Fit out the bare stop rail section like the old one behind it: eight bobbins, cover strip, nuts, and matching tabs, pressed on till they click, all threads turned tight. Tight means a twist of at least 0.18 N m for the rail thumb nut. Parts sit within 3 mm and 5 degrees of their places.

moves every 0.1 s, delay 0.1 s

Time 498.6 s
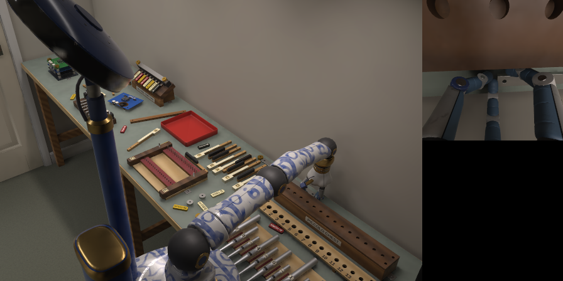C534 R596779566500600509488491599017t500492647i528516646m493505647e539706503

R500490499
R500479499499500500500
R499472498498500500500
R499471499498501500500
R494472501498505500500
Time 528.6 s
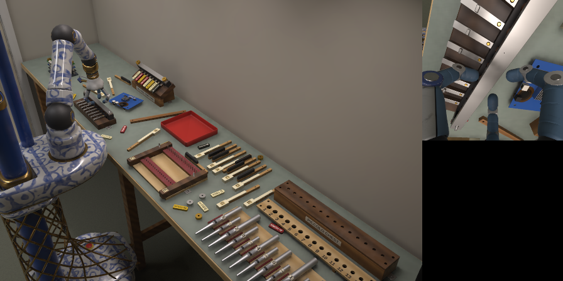C534 R349767742503600506580494560047t500468633i527516632m473516633e344653676

R500478499
R500478499
R500484500
hold
R500498500
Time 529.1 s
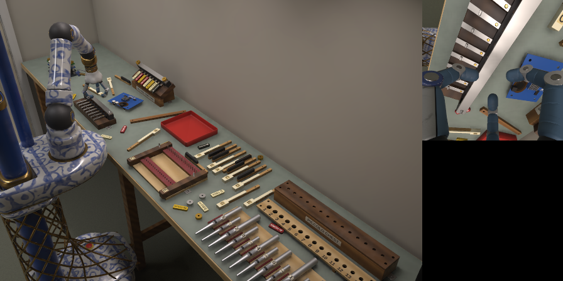C534 R349758742503600506580494560047t500468633i527516632m473516633e344649671

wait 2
Rt500498502i502501502m498501502
Rt500488510i512506510m489506510
Rt500472515i527516516m473515515
Rt500459512i536521512m464520512
Rt500463505i532519505m468518505
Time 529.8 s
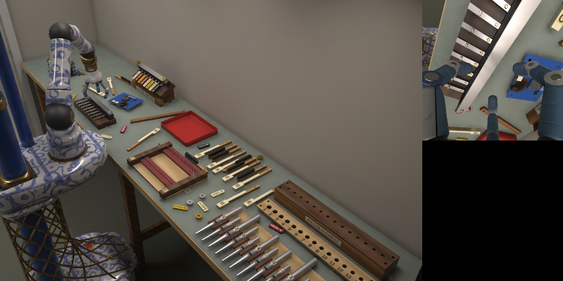C534 R349758742503600506580494560086t500450646i544526646m456526646e344649671

Rt500476499i520511499m480512499
hold
Rm497502499
hold
R503498497t500508500i496498500m504497500
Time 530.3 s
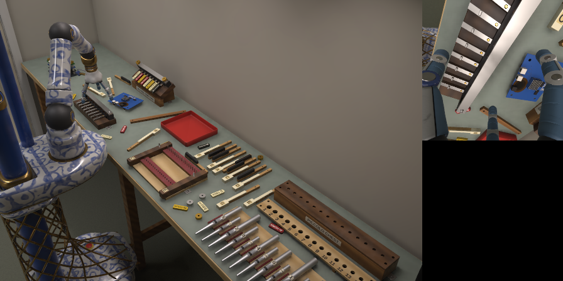C534 R349758742503600506580494560142t500418647i570540647m430541647e344649671

R507494490t500513500i491495500m510494500
R513493480500499500500i490495500m510494500
R520496470499498500500t500508499i491495499m509495499
R525499464499498500500t500506499i491495499m509495499
R527500461499498500500t500505500i491494500m509495500
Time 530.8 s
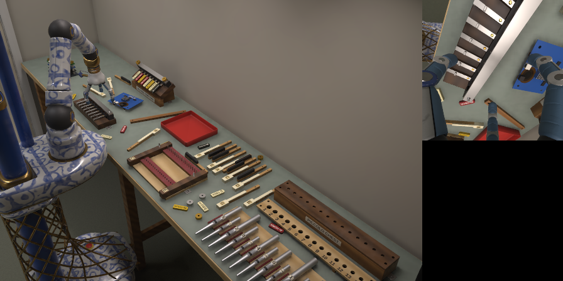C534 R355756732502600506578495562119t500432647i559534647m442534647e346644665

R528500458499498500500t500505500i490494500m510494500
R530501457499497500500t500506500i489494500m511494500
R531501456499497500500t500508500i490494500m510494500
R531501455499498500500t500508500i490494500m510494500
R530501455499498499500t500508500i490494500m510494500
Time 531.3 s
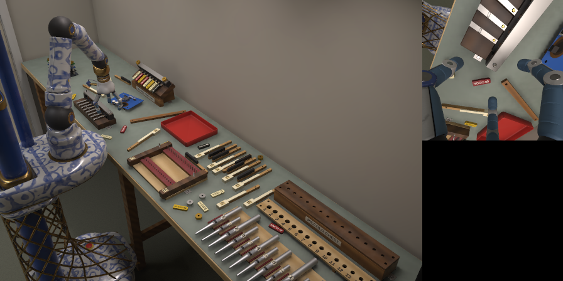C534 R371756708502600506575495566090t500442646i544525647m456525647e352637651

R531501455498498499500t500508500i490494500m510494500
R531501455498498500500t500508500i490494500m510494500
R531501456499497500500t500510500i489494500m510494500
R531501456499497500500t500512500i489494500m510494500
R531501455498498500500t500512500i495497500m504498500
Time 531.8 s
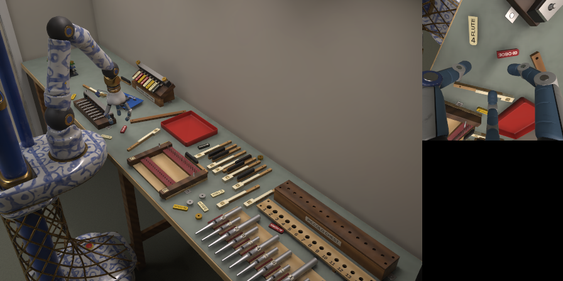C534 R388757682502600505572495569059t500455647i529517647m471517647e356633638

R531501455498498500500t500512500i496497500m504498500
R531501455499498499500t500512500i498499500
R532502455499498499500t500506498i488493496m512493496
R532501455499497500500t500501500i499500500m502499500
R531501455498497500500t500503499i496498499m503498499
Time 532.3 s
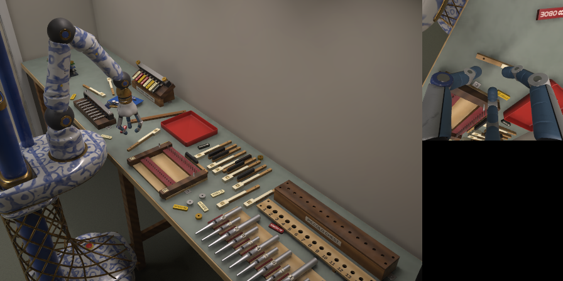C534 R404758657502600504569496572034t500471646i520511645m480512645e359631630

R531502455498498500500t500514496i487493494m512493494
R532502455499498500500t500500501i503502501m497502501
R532501455499498499500t500498502
R533501455498497499500
R532501456
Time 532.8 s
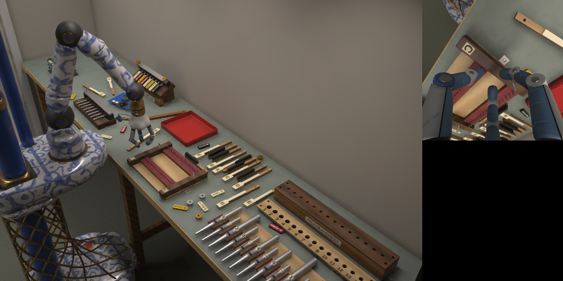C534 R421758632501600503565497576033t500474646i520512646m479512646e367633626

R532502455499498500500
R532502454499497500500
R532501455499497499500e525511493
R532501455499498499500
R531501456499498500500
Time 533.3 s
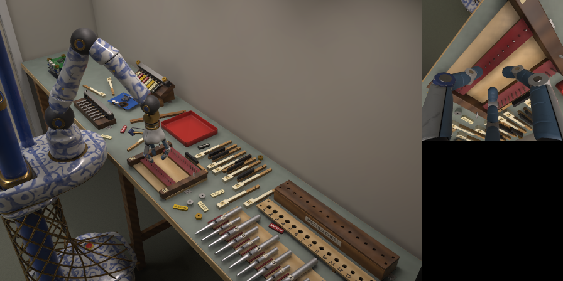C534 R438759606501600503561497579038t500473647i523513647m477513646e381638621

R531502456499498500500
R531502456499498499500
R530501456499497499500
R531501455499497499500
R531502455499498499500
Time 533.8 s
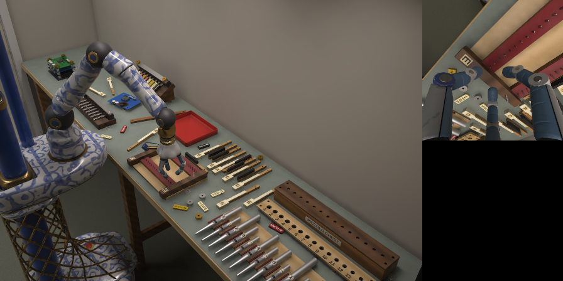C534 R454760581500600502557499582038t500473647i523513647m477513647e395647612

R531502455499498499500
R530502456499498499500
R530503457499498500500
R529504460499498500500
R526506463499498499500
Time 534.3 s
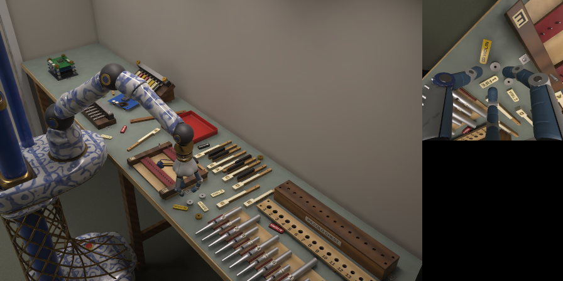C534 R470761557499600501554500584038t500473647i523513647m477513647e408662598

R525508464499498499500
R520512472
R512517484499499499500
R506514493
hold
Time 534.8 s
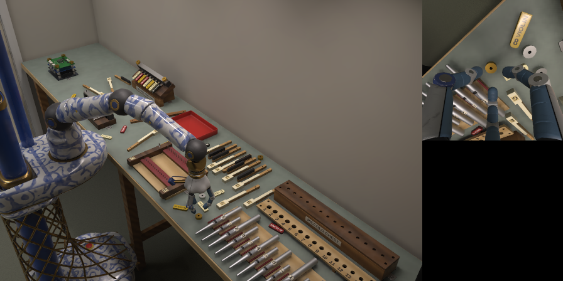C534 R480768542499600500551500586038t500473647i523513647m477513647e416681586

R500501500500500499500
hold
hold
R500507500
R500513500
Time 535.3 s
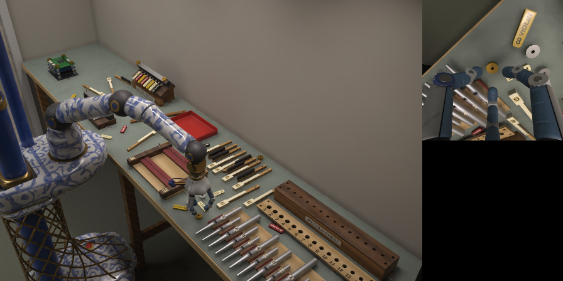C534 R480769542500600500551500586038t500473647i523513647m477513647e416682585

R500518500
R501519499
R500517500
R500511500
R500506500
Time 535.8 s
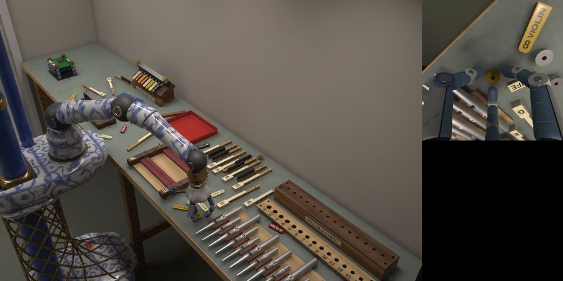C534 R481778541500600500551500586038t500473647i523513647m477513647e417687584

R500502500
hold
hold
Rt500506500i496497500m504497500
hold
Rt500506500i496497500
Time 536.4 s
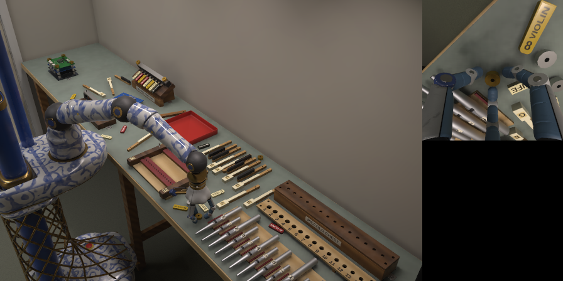C534 R481779541500600500551500586034t500475647i522512647m478513647e417688584

Rt500506500i495498500m504498500
Ri495498500m504498500
Ri496498500m504498500
Rt500504498i496497498m504498498
Rt500508496i491494495m508495496
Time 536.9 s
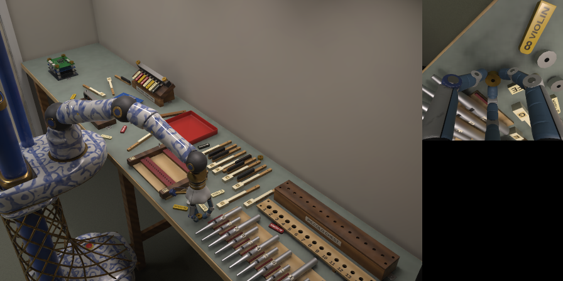C534 R481779541500600500551500586023t500481647i517510647m483510647e417687584

Rt500510495i489493493m511494494
Rt500508497i491494495m509495496
Rt500506497i493495496m507496496
Rm507496497
hold
